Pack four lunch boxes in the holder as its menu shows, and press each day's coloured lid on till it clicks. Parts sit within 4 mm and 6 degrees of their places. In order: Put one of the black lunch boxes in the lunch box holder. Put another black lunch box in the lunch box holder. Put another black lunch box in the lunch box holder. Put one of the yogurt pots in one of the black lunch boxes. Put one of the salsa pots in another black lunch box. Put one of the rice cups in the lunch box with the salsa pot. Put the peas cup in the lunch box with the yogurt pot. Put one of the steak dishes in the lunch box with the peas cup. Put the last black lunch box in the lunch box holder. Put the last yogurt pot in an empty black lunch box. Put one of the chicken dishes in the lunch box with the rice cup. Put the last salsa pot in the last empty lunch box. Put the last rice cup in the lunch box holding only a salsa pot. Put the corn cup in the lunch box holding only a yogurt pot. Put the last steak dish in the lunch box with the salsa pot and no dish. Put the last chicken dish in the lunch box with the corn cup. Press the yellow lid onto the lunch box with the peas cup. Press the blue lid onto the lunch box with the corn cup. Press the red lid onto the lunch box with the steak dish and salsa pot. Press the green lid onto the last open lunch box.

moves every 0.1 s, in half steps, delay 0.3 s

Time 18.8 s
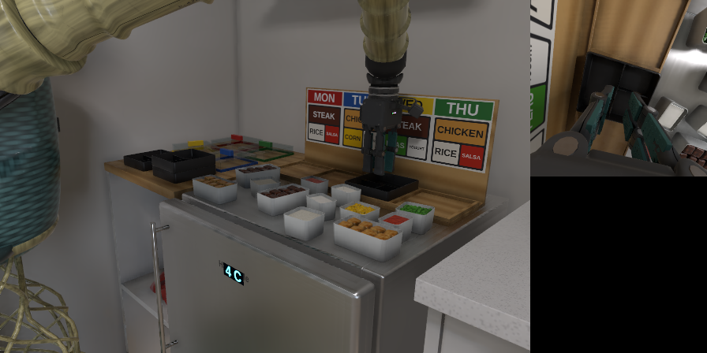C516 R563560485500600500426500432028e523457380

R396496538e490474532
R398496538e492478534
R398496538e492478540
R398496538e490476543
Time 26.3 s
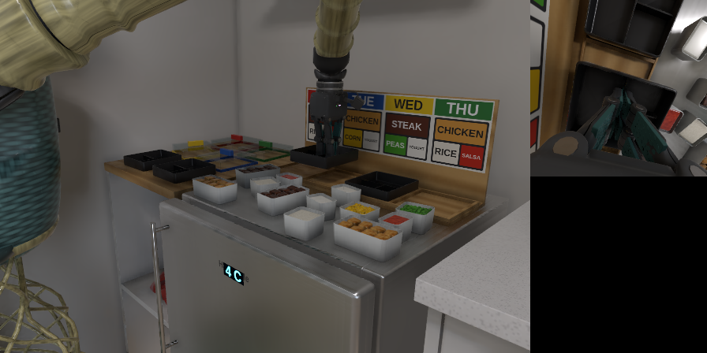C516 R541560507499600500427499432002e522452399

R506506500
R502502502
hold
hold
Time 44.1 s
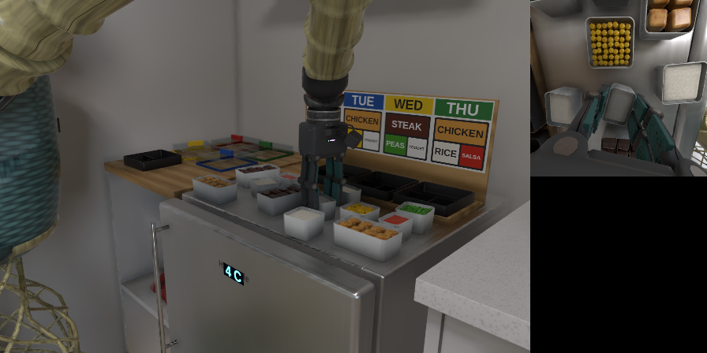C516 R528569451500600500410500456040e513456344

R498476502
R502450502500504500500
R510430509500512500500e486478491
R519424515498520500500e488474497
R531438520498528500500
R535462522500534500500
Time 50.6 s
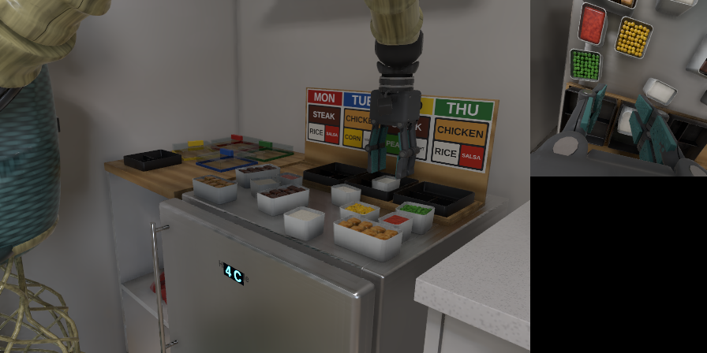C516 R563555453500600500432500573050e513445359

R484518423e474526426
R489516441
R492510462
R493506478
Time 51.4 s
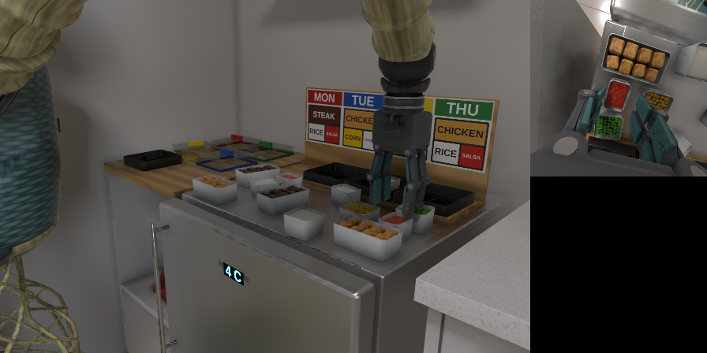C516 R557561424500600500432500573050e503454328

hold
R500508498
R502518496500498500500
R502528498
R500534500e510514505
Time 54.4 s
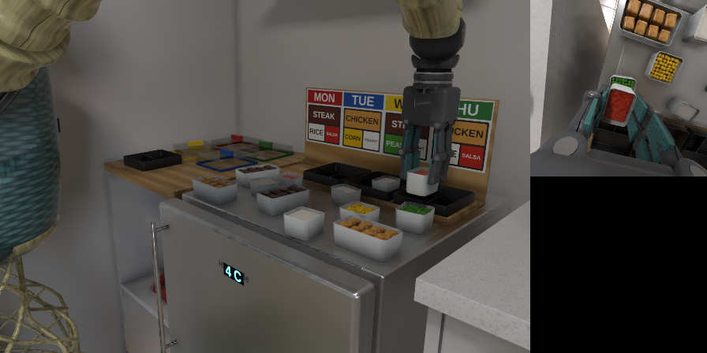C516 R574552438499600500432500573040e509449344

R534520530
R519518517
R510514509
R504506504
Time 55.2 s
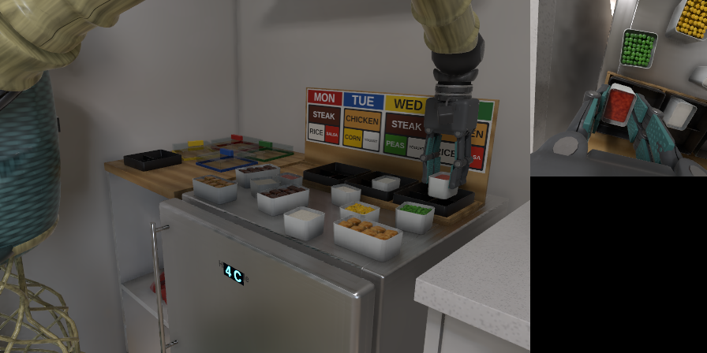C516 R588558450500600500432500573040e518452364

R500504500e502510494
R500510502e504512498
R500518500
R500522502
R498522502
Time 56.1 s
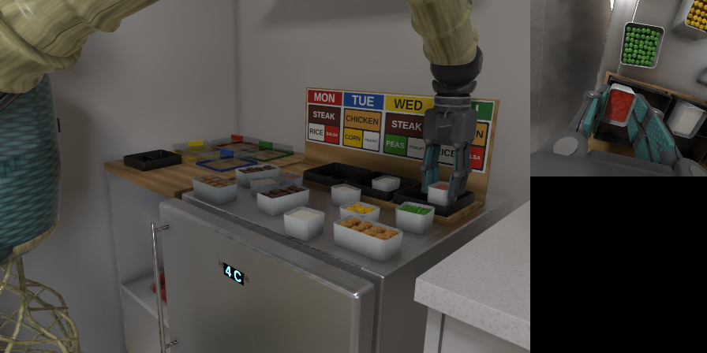C516 R588564450500600500432500573040e519455365

hold
hold
R498502502500500500526
hold
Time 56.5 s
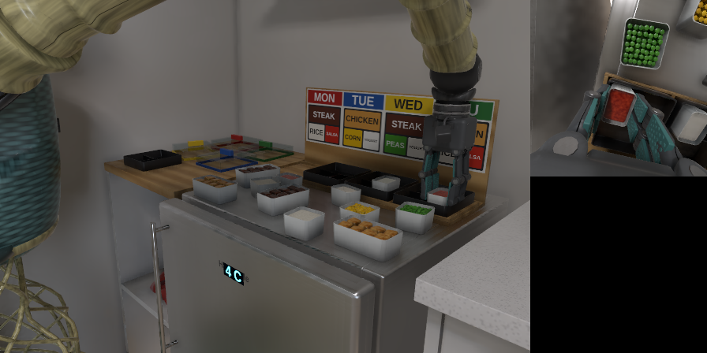C516 R588567450500600500432500573040e520456365

R500500500
hold
hold
hold
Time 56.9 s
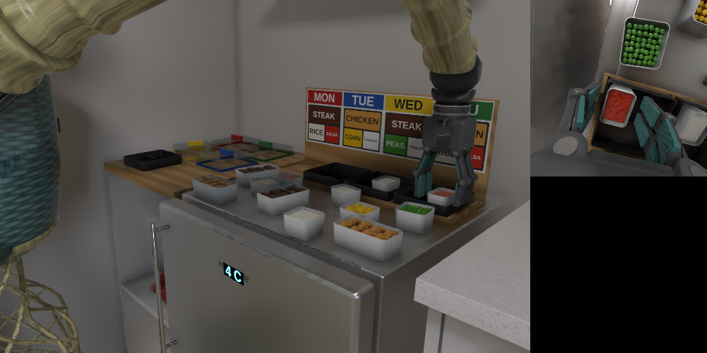C516 R588567450500600500432500573066e520456365

R498480502
R494458500
R472444492500498500500e482476469
R445448485e475474451
R417468475500498500500e469474440
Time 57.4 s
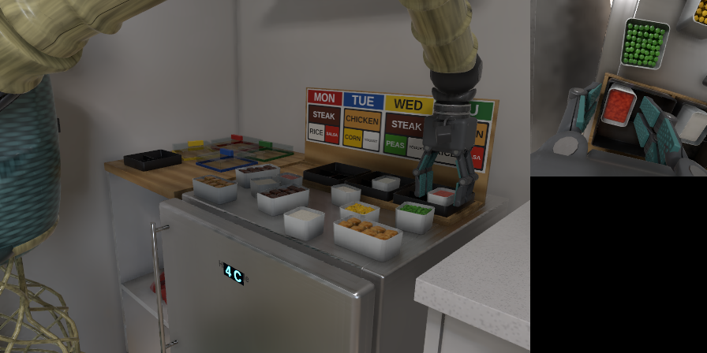C516 R588566450500600500432500573066e520455365

R401490471500496500500e467478436
R394502468500496502500e470486434
R394504468500496502500e469490438
R394508468e469494440
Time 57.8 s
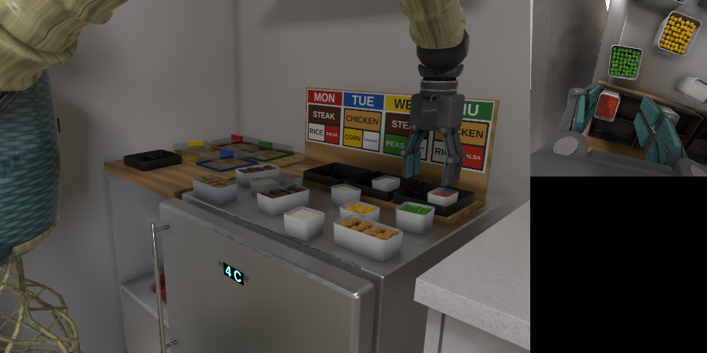C516 R577556447501600500431500573066e514449356

R392510468498496502500e471500442
R392510468e471502444
R394510468500496502500e471504446
R399512470500496502500e475506451
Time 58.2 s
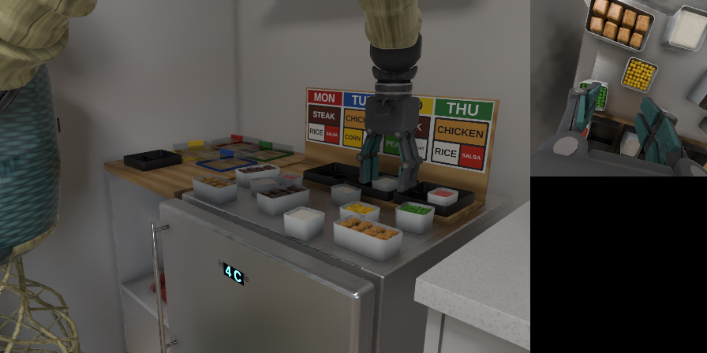C516 R558556441501600501429500571066e507447342

R409512475e478508459
R425512478498498502500e484510467
R441510483498498502500
R461508490
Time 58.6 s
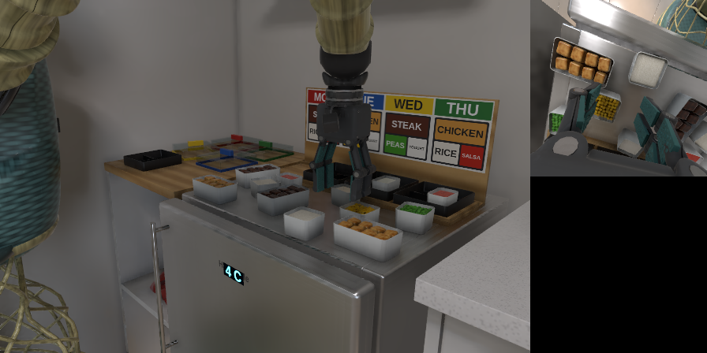C516 R532559433501600501427500569066e501447330

R476506495
R488504497
R494502498
hold
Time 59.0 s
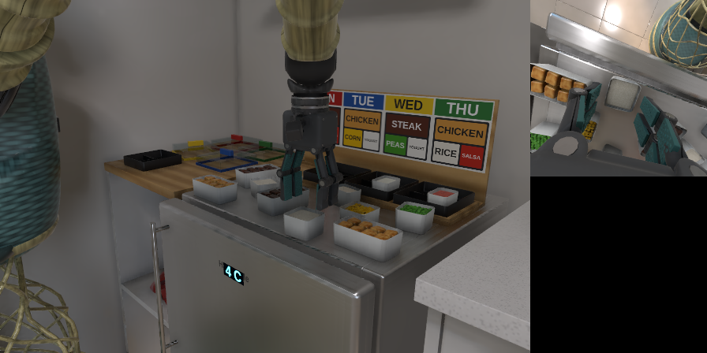C516 R519561430500600500426500568066e498449324

hold
hold
R500506500500498500500
R500516500
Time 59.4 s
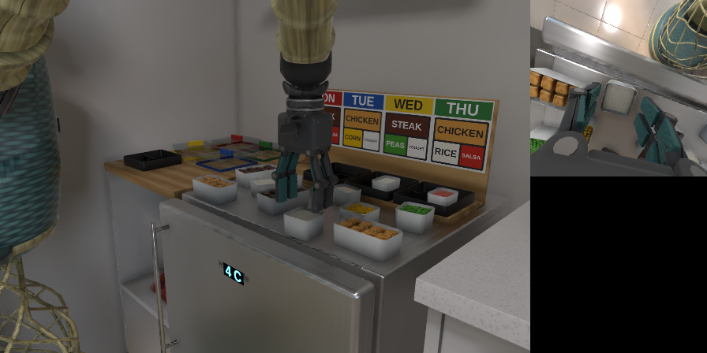C516 R518562429500600500426500568066e497449324

R500526500
R500530502e512514507
R500528502e512514505
R500520500e508508504
hold
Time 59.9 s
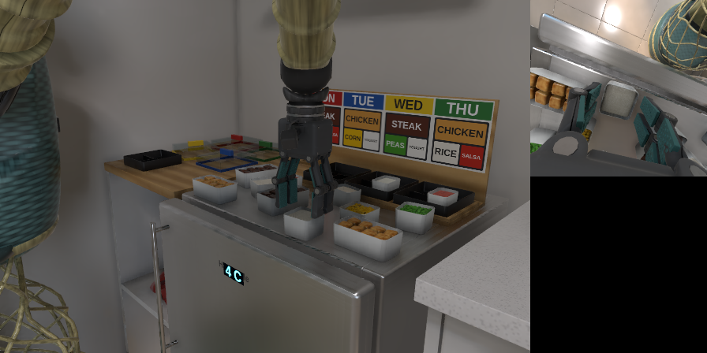C516 R518565429500600500426500567066e498450325

hold
hold
R498500500500500500488
hold
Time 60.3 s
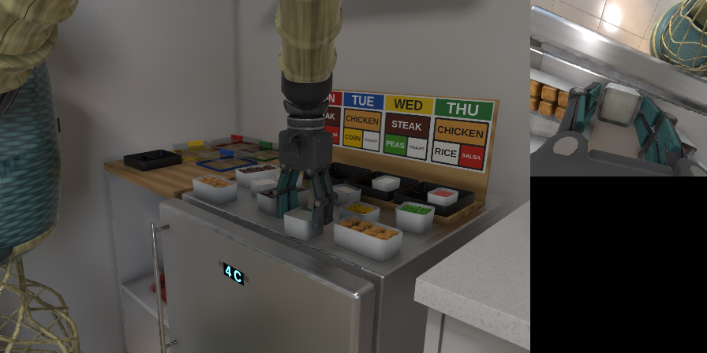C516 R518569429500600500426500567066e500451326

R500500502
hold
hold
hold
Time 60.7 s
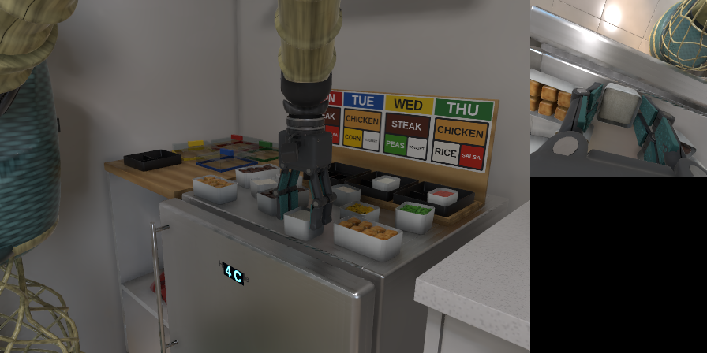C516 R518569429500600500426500567056e500452326

R500476500500498500500
R502452502500496500500
R514428509500490500500e481482485
R527422516500482500500e486482493
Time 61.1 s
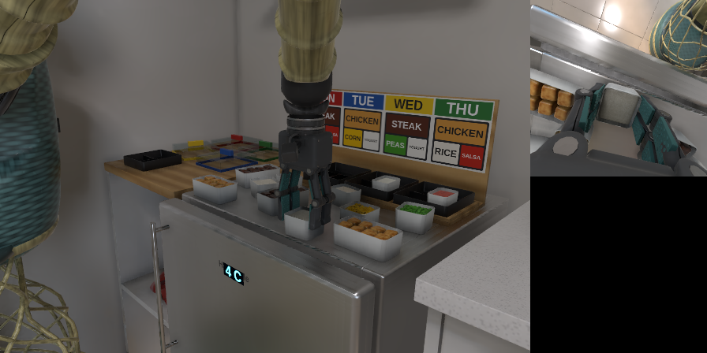C516 R518569429500600500426500567056e500451326

R541438522500472500500e497484510
R551464527500464500500e511490525
R554484529498460500500e520496533
R554494529500460498500
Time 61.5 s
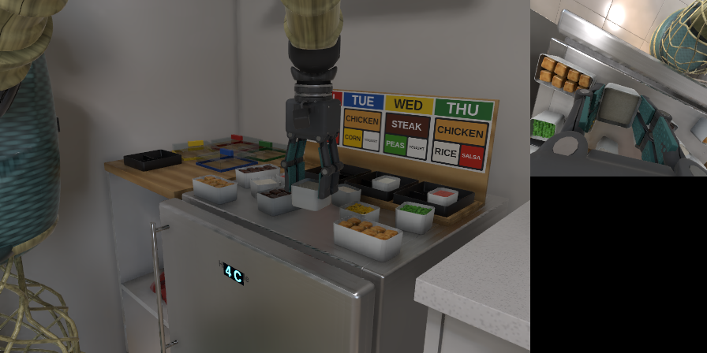C516 R522554431500600500419500559056e497448324

R554498529500462498500
R552496529500462498500
R554496531500462500500e524504535
R554498529500462500500e524510533
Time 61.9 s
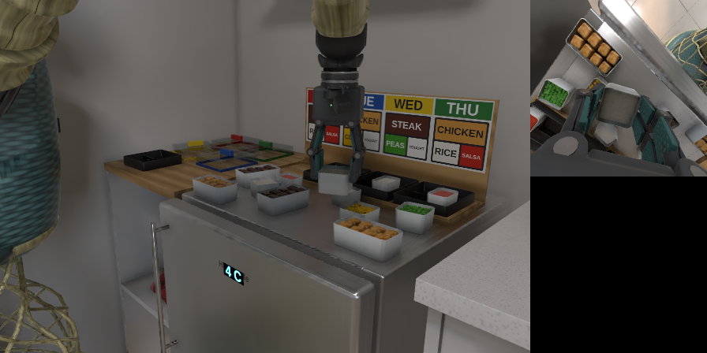C516 R533551436500600500407500536056e500447330

R555498527500462498500e522508533
R552496529500462498500e522510533
R552496531500460498500e522508535
R554498529500460498500
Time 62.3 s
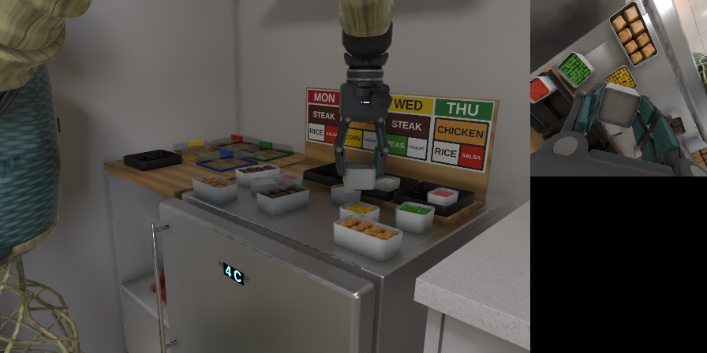C516 R546551443499600500400499505056e505447338

R554500529500462500500
R554500529502462500500
R554502529502462498500
R553504527500462498500e520518535
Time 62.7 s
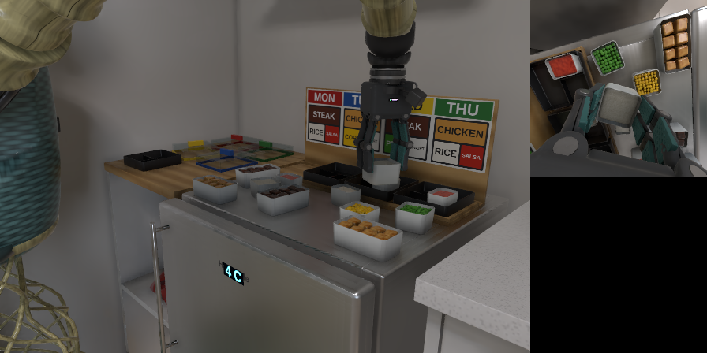C516 R558550449500600499403500476056e510449346

R549504527500464498500e520520535
R547506527500466498500e518518533
R539504520500474498500e514514529
R527504516500480498500
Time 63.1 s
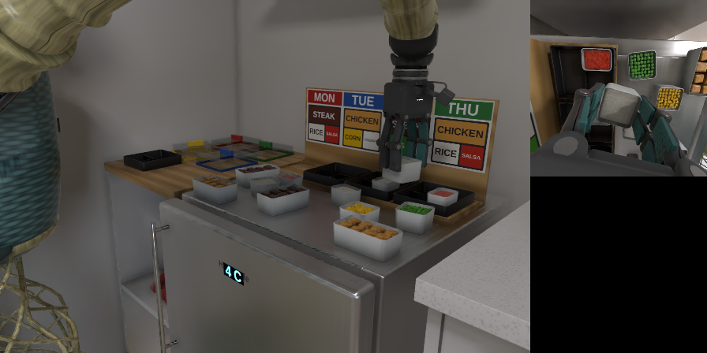C516 R570551455499600500414499449056e515452355

R517508511500486498500
R510512507500492500500
R504510502
R502502502
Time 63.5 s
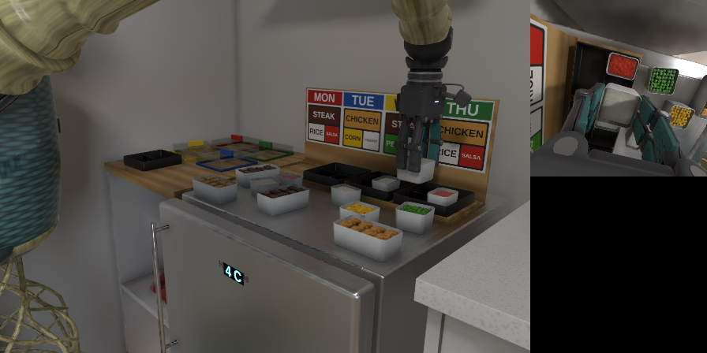C516 R578553459500600500425500434056e519455361

R500498502
hold
hold
hold
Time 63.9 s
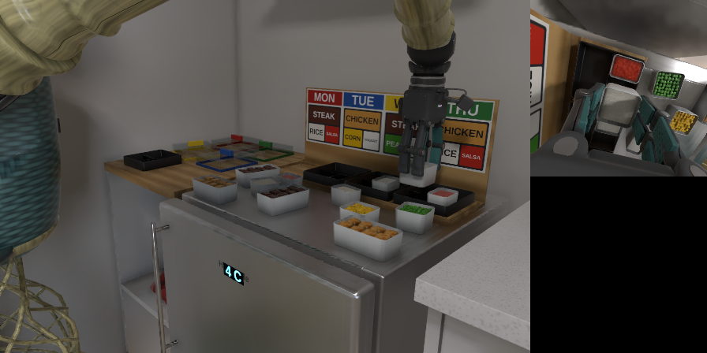C516 R579555460500600500426500432056e519456363

R500504500500498498500
R500510502
R500524502500498500500
R500534500
R500540500
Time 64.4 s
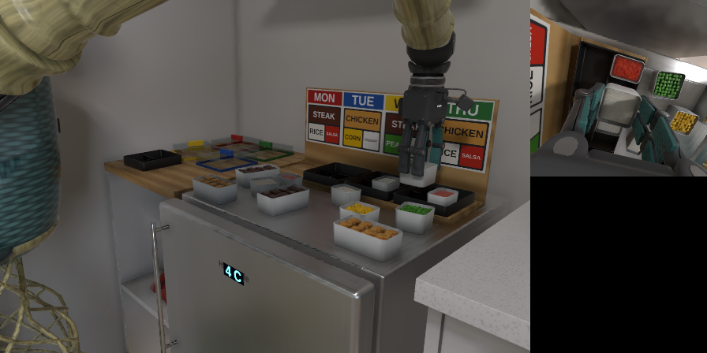C516 R579555460500600500427500432056e520456363

R498538500
R498528500e506516500
R498518502
R500508502
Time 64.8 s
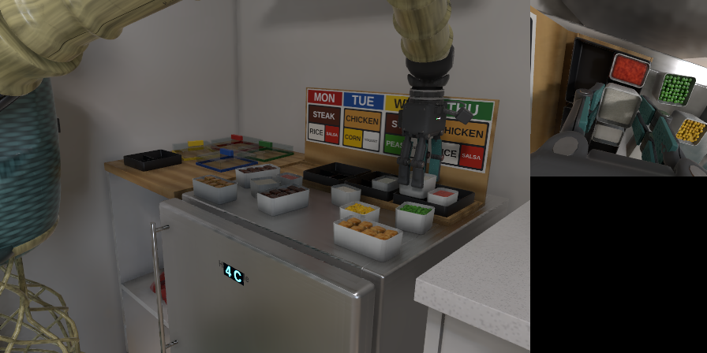C516 R579561460500600500427500431056e521459365

hold
R498500500
hold
R500500500500500500510
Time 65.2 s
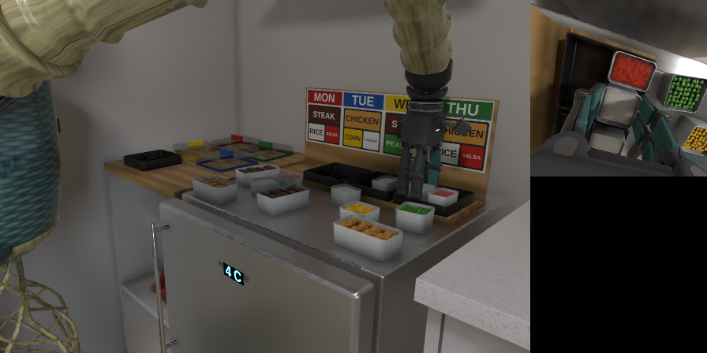C516 R579567460500600500427500432056e522461365

hold
hold
hold
hold
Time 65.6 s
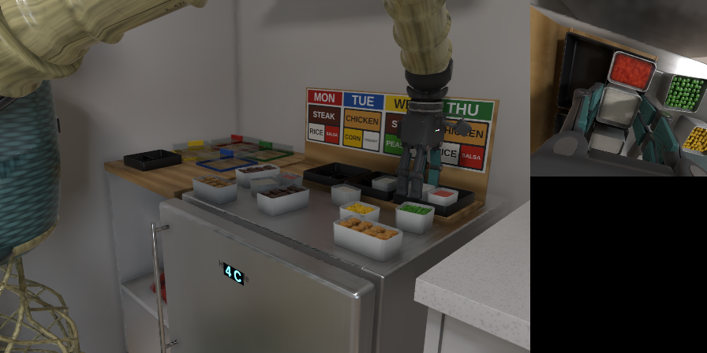C516 R579567460500600500427500431065e522461365

hold
R498480500
R496460496
R487448475500496500500
R479452449500490500500e478490433
R472474426500486500500e475504412
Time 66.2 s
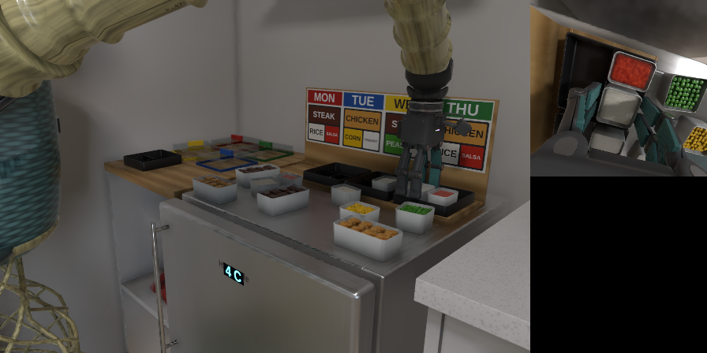C516 R579566460500600500427500431066e522461365

R469500416500486500500
R472514426500488502500
R477512445500490502500
R486508465498492500500
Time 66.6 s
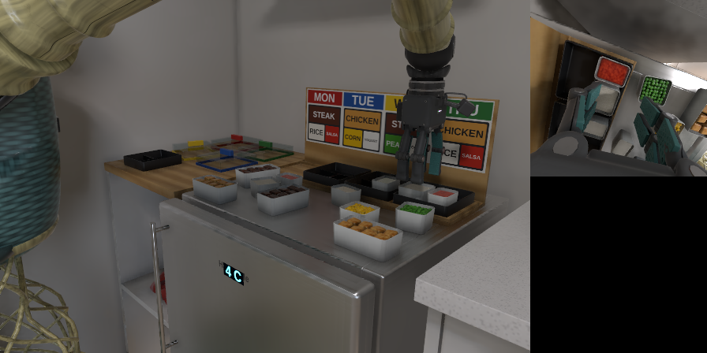C516 R575556450500600500432501427066e517458352

R491506477
R495502490
R496502496
R498500500500498500500
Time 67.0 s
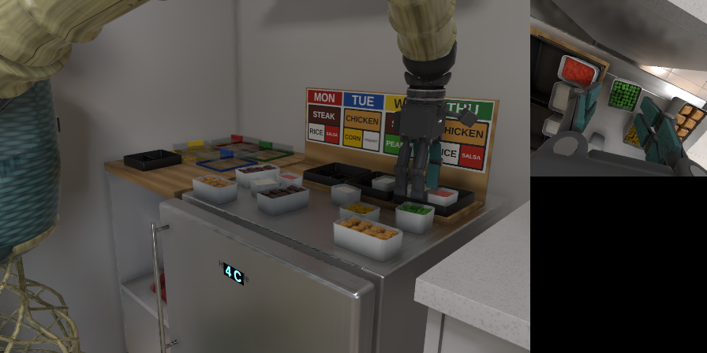C516 R571559437500600501438501422066e512461339

hold
hold
R500508498
R500520498500502500500
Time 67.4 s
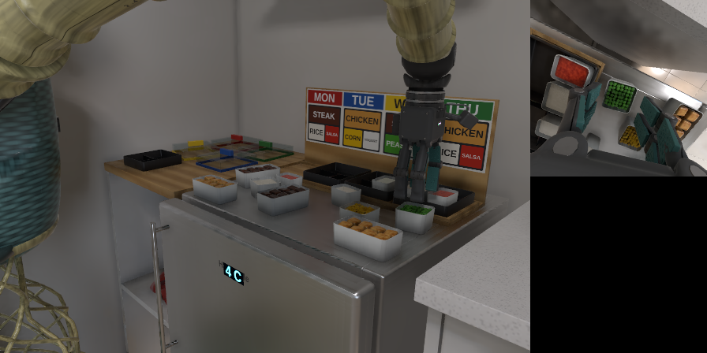C516 R570560436500600500438500421066e512461338

R498534498e506514502
R498540500e508518504
R498534500e508514506
R500522502e506508506
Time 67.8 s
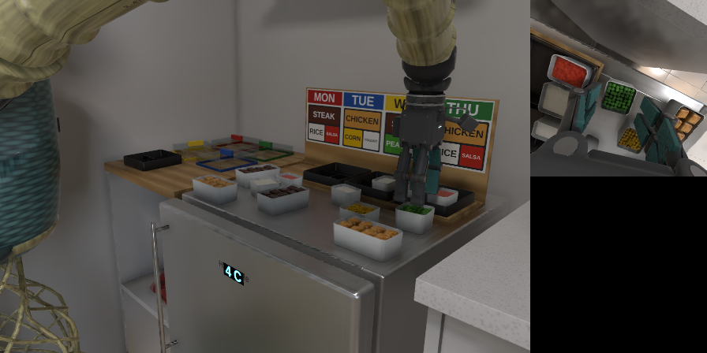C516 R570562435500600500438500421066e512462338

R500508502e504504504
hold
hold
R498500500
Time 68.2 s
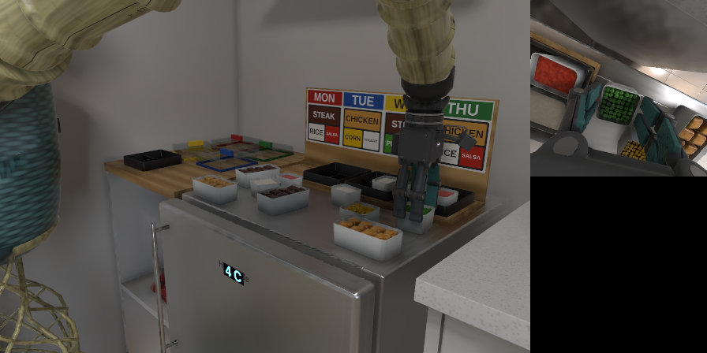C516 R570568435500600500438500422066e514465339

R498500500500500500488
hold
hold
hold
hold
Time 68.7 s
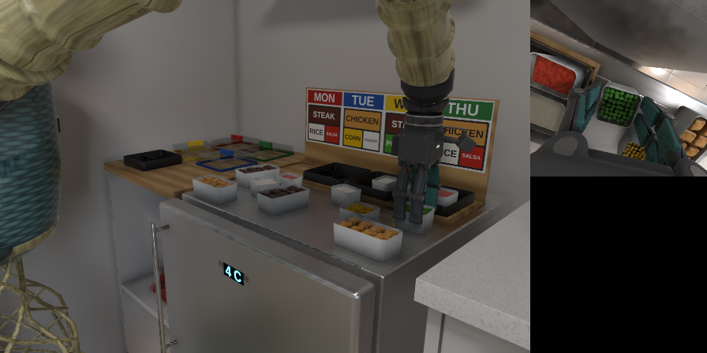C516 R570569435500600500438500422064e514465339

hold
R500482502
R498464502
R498442502
R496428506e488480491
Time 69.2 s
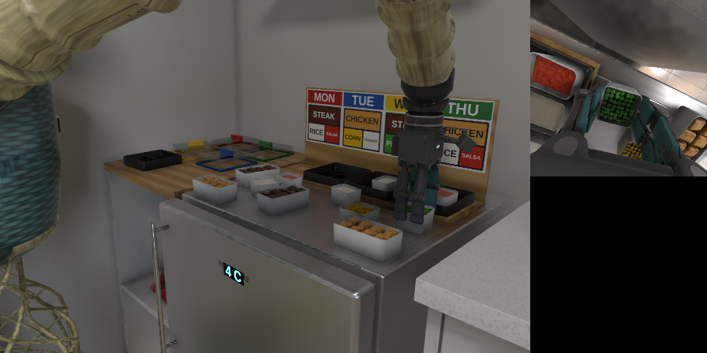C516 R570569435500600500438500422056e514465339

R493426522500502500500e494476506
R490438539498504500500e501472524
R484456563498506500500
R478474581500508500500
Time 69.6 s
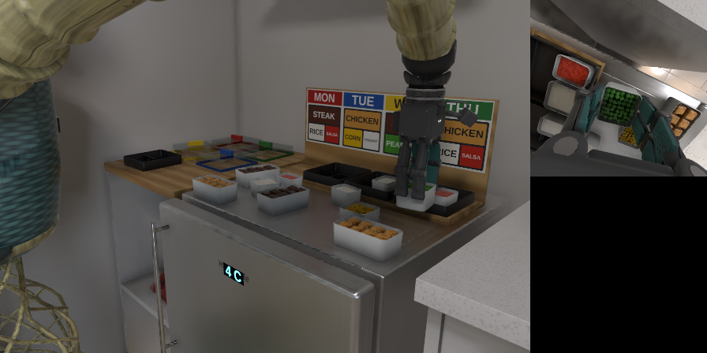C516 R570556436500600501438501422056e512462337

R473490591500508500500
R473500591500508500500e520480577
R475506593500508500500e520486577
R477510589500508500500e518488577
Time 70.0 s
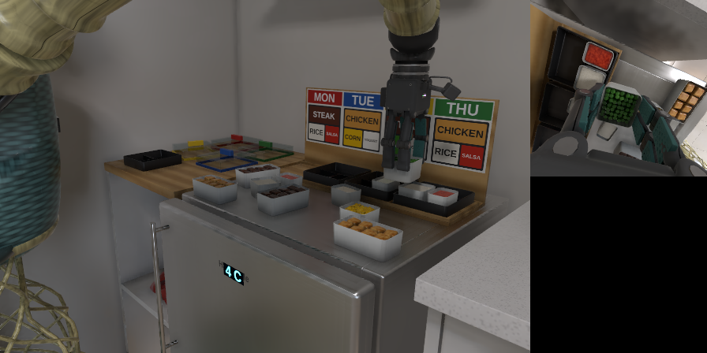C516 R566549450500600500434500425056e513455346

R477510585502508500500
R478510577502506500500
R481512561502506500500
R485512547
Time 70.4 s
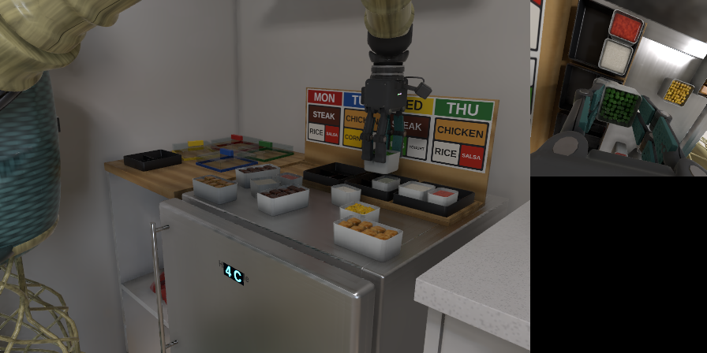C516 R561550470500600499430500429056e517451363

R492514528500502500500
R495512514e505508512
R498506504
R498502500
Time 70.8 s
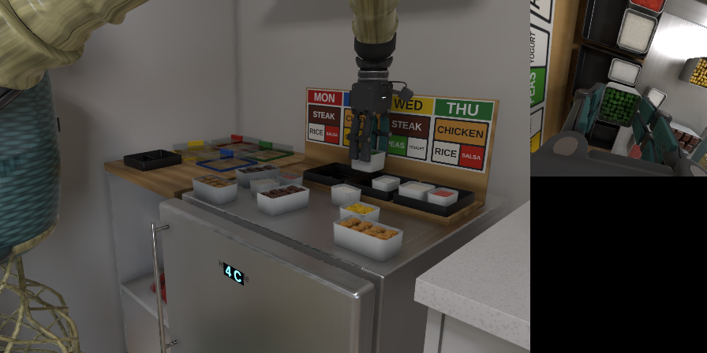C516 R558553482500600500427500432056e519449376

hold
R498500502
hold
hold
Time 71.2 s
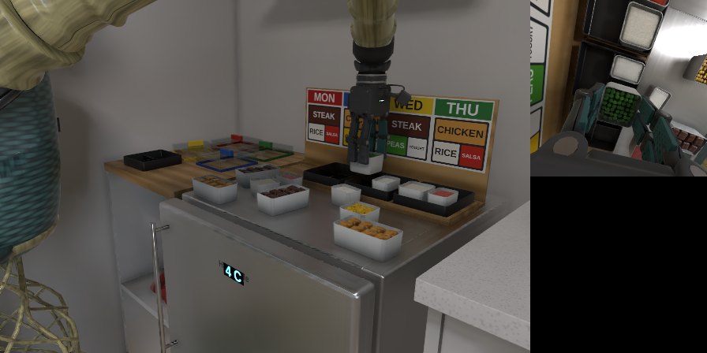C516 R558555483500600500427500432056e520450378

hold
R500504502
R498510502
R498524502
R498536502
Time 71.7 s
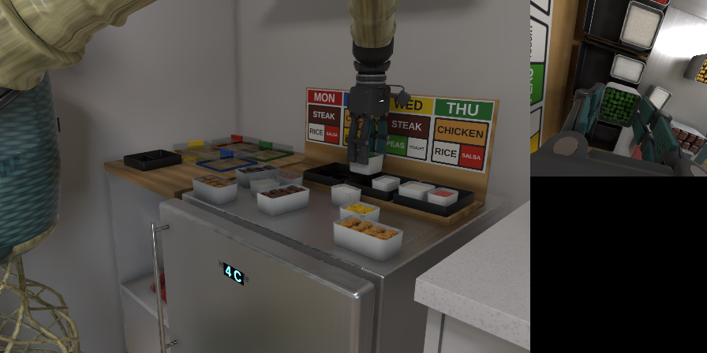C516 R557555483500600500427500432056e520450378

R500540500
R500536500
R500528500e508518502
R498520500
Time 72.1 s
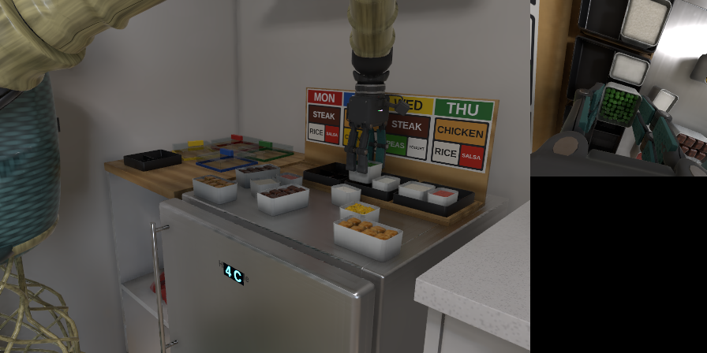C516 R557561483500600500427500432056e521452380

R498510500
hold
hold
R500502502500502500540
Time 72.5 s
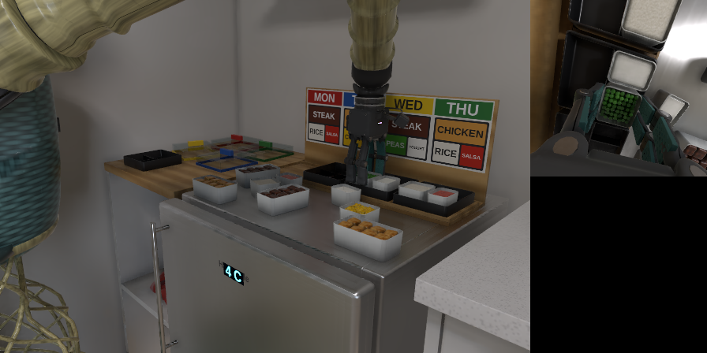C516 R557567483500600500427500432056e523455381

R500502500500502500540
R500502500500500500540
R498498500500500500536
hold
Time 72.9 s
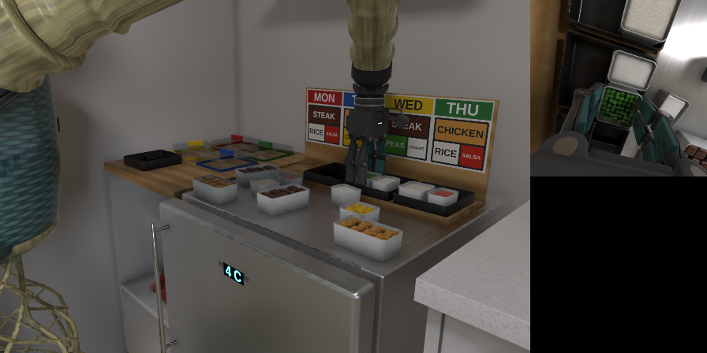C516 R557567483500600500426500432066e523455381

hold
R500500502
hold
hold
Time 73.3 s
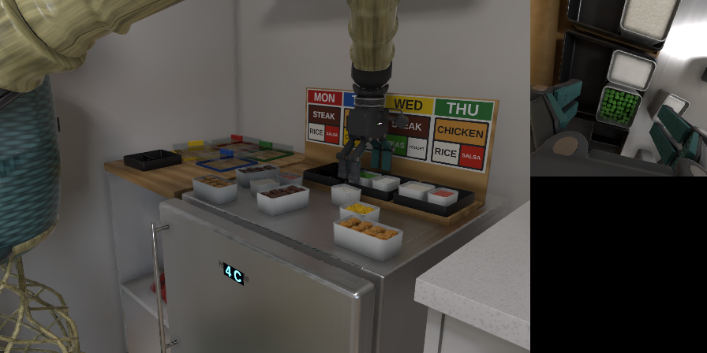C516 R557567483500600500426500432112e523455381

hold
R475470509500502498500
R449446521500504498500
R424454532500506500500e485466511
R412484535500508502500
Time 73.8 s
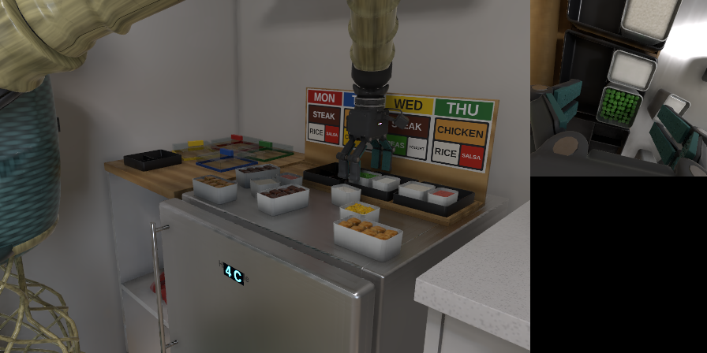C516 R557567483500600500426500432112e523455381

R408502539500510502500
R406506539500510500500e490474541
R404506539500510500500e492478544
R406506539500510502500e489478547
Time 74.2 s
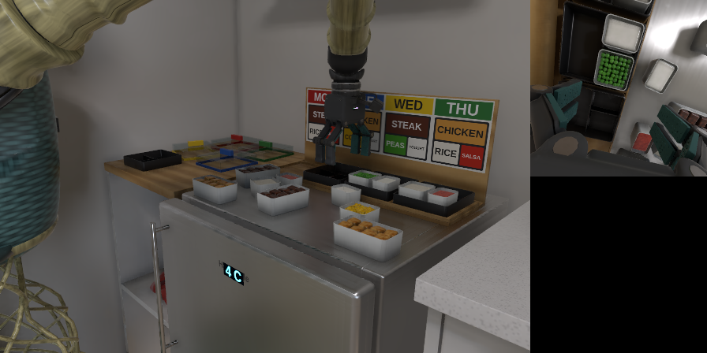C516 R543559489500600500423500436112e520448383

R408510539500510502500e487476553
R408512539500510500500e487480557
R414510535500508500500e489484553
R420512532502508502500e487488551
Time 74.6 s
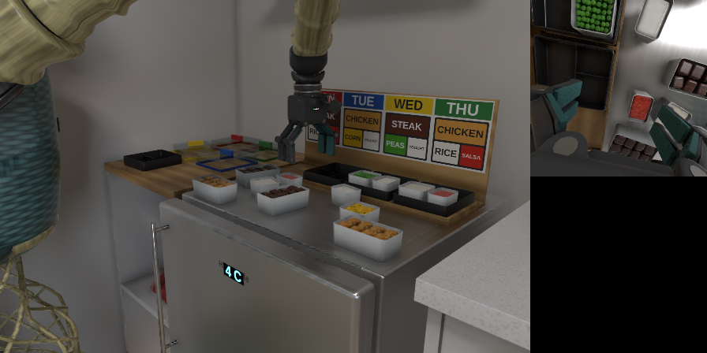C516 R523560498500600500419500442112e517442393

R434512526502506502500e490492543
R449510521500504502500
R467506514500504500500
R479506509
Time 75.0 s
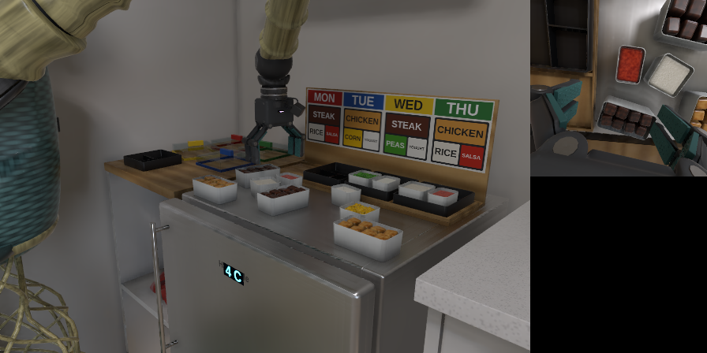C516 R506563505501600500415500447112e514438406

R490502503
R496500502
hold
hold
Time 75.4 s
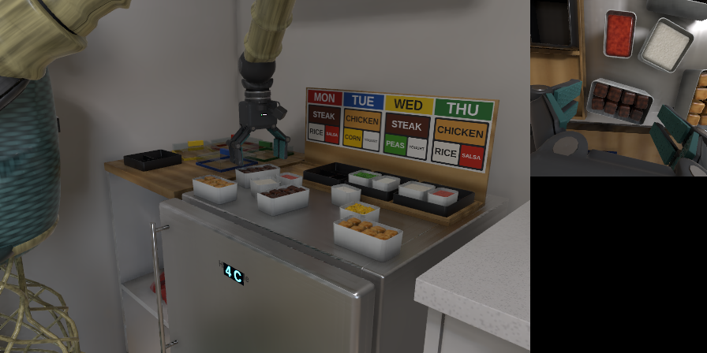C516 R496565509501600500413500450112e512437412

hold
hold
hold
R500502500
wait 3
